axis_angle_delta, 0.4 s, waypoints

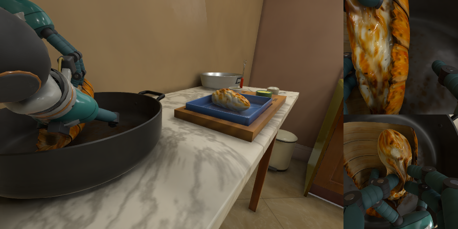R 552 -144 1025, -9 -41 -91, -48 -78 40, 8, tips 0 -11 144, 12 16 146, -12 11 144. L 520 -157 939, 70 -42 -58, -57 -82 -8, 85, tips 0 51 145, 12 -50 147, -12 -52 147. Base. Head -46 20. Camera 173 -67 1072, 65 -67 -34, -72 -70 0

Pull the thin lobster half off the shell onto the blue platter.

right position: 0.0 0.1 0.3; gripper: 0.0; thumb: 0.0 2.2 -1.2; index: 0.0 -1.9 -0.8; middle: 0.0 -1.2 -0.5
left position: 0.0 0.0 -0.1; rotation: -0.80 0.59 -0.14 0.3; index: 0.0 0.0 0.0; middle: 0.0 0.1 -0.1
base: 0.0 0.0 0.0
